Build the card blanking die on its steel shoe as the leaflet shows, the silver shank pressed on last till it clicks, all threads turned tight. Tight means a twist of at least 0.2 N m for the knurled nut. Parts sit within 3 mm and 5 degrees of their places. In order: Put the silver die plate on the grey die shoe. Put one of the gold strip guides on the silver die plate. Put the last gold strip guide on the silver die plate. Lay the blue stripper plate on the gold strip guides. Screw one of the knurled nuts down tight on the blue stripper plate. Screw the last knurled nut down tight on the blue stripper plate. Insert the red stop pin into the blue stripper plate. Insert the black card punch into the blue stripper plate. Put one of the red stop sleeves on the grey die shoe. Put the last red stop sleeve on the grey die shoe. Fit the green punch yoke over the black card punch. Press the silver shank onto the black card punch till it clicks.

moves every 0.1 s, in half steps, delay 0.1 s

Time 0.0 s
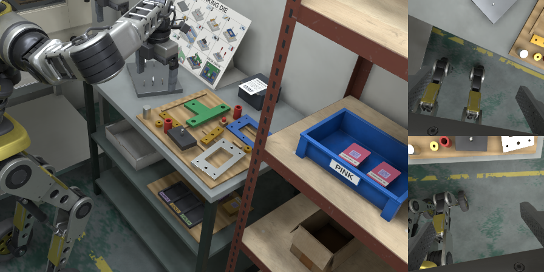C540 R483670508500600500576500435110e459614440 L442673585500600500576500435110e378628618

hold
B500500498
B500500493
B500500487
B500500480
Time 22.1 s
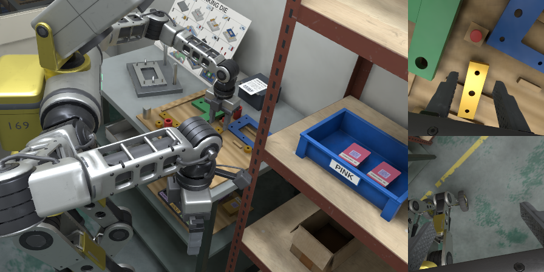C540 R509670386500600500517500401110e447614349 L536735545500600501580501439046e476664581

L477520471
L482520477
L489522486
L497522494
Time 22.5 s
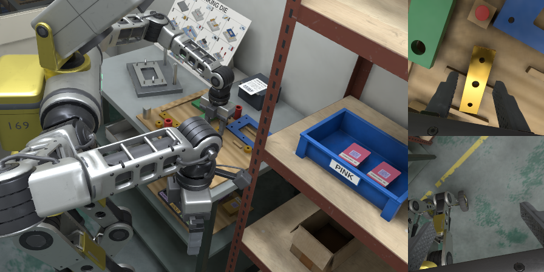C540 R509670386500600500517500401110e447614349 L531739540500600501580501440046e475666581

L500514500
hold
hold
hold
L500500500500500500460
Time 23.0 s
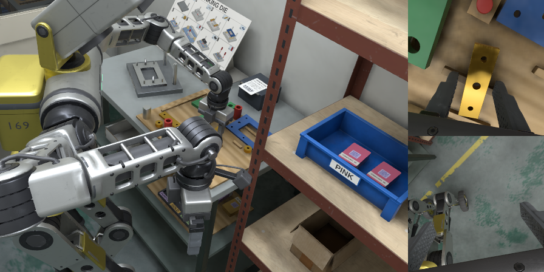C540 R509670386500600500517500401110e447614349 L531742539500600501580501440046e475668580

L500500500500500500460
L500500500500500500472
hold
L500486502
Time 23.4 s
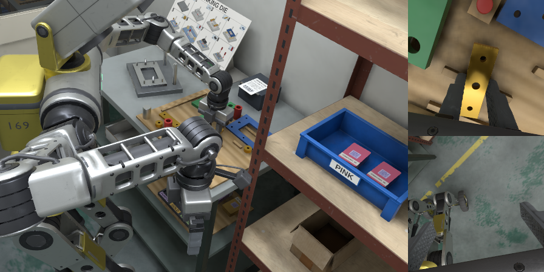C540 R509670386500600500517500401110e447614349 L531742539500600501580501440027e475668580

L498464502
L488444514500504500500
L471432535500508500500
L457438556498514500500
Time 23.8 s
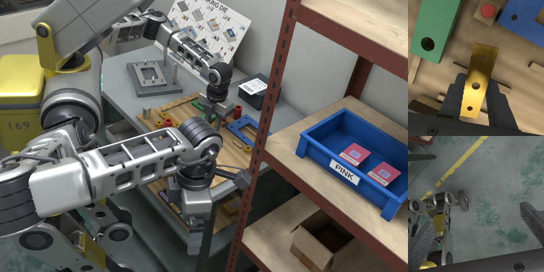C540 R509670386500600500517500401110e447614349 L529733542500600501578501438027e474665583

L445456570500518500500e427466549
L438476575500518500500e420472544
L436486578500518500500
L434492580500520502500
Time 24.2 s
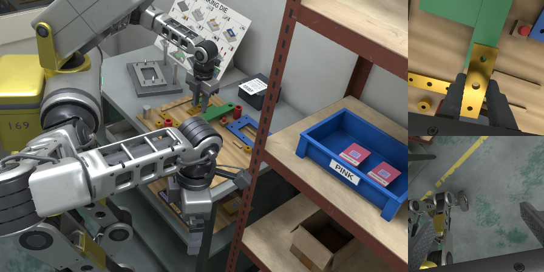C540 R509670386500600500517500401110e447614349 L517725557500600500570500428027e458658593

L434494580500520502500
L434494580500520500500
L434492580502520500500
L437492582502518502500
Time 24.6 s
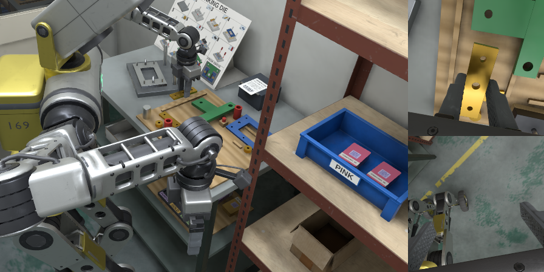C540 R509670386500600500517500401110e447614349 L502724574500600500558500419027e438655598

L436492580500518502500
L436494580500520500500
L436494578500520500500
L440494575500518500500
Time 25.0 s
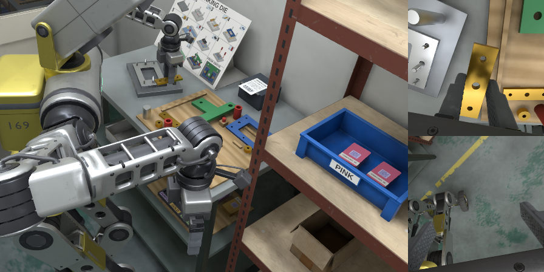C540 R509670386500600500517500401110e447614349 L488722592500600501546500411027e420651598

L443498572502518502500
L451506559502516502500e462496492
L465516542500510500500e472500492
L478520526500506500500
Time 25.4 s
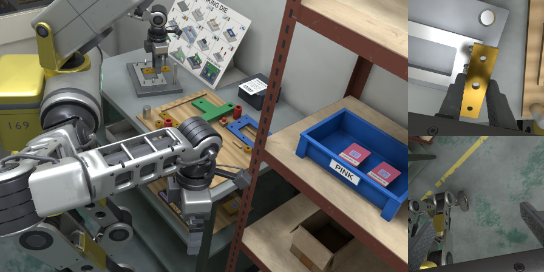C540 R509670386500600500517500401110e447614349 L477723606500600501535501406027e409648596

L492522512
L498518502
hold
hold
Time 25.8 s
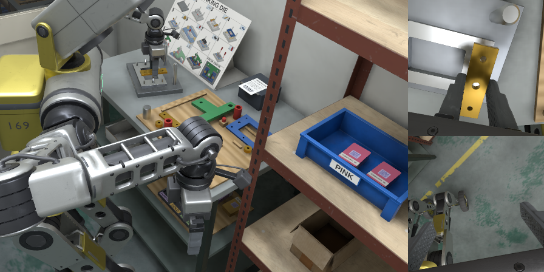C540 R509670386500600500517500401110e447615349 L475727608500600501533501406027e408648596

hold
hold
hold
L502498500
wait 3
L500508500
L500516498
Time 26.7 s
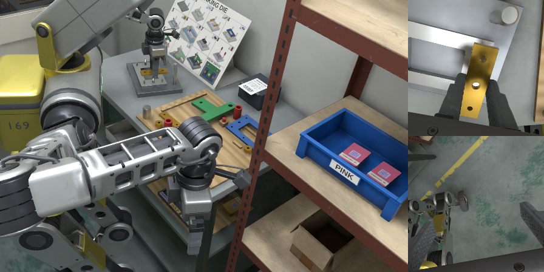C540 R509670386500600500517500401110e447615349 L475727608500600501533501406027e408648596

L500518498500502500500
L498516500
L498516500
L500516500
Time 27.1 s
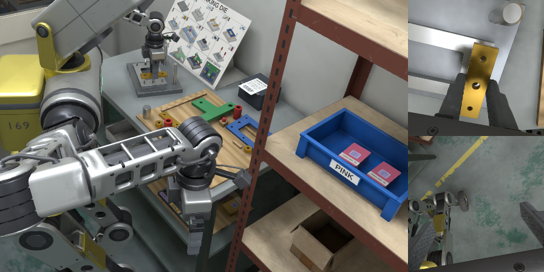C540 R509670386500600500517500401110e447615349 L475731608500600501532501405027e410648596

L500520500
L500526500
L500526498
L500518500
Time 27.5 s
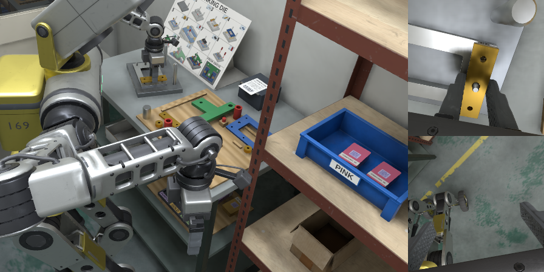C540 R509670386500600500517500401110e447615349 L475736608500600501532501405027e411649597

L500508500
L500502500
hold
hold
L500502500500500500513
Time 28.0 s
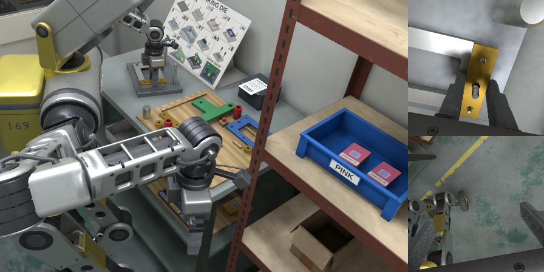C540 R509670386500600500517500401110e447615349 L475738608500600501532501405027e412649597

hold
hold
hold
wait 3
L500470500
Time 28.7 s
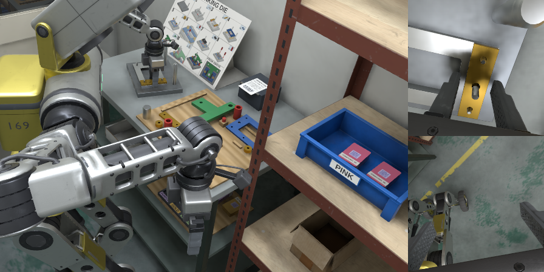C540 R509670386500600500517500401110e447615349 L475738608500600501532501405040e413649597

L501442496500502500500
L507436483500512498500
L514450465500522500500
L519472454500530500500
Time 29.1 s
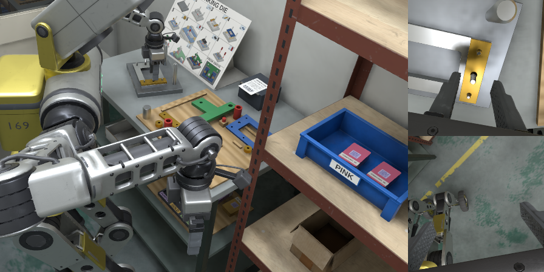C540 R509670386500600500517500401110e447615349 L476729606500600501529501404040e409648596

L521494446498536500500
L523504443498538502500
L523506443500538500500
L523508443500538500500
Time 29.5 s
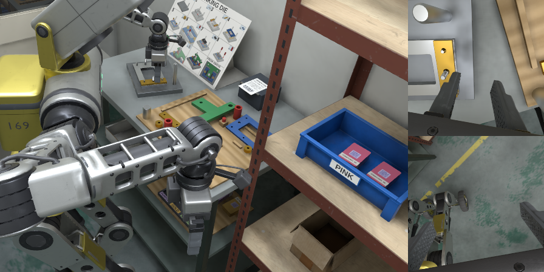C540 R509670386500600500517500401110e447615349 L480726595500600501504501400040e412648597

L521508444500538500500
L523506443500538500500
L523506443500538500503
L521508444498538500500
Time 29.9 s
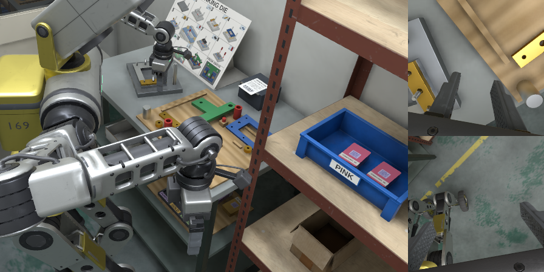C540 R509670386500600500517500401110e447615349 L485727583500600501475501403040e418650598

L521508444498538500500
L521506444500536500500
L521508444500536500500
L522510448500536500500e549510500
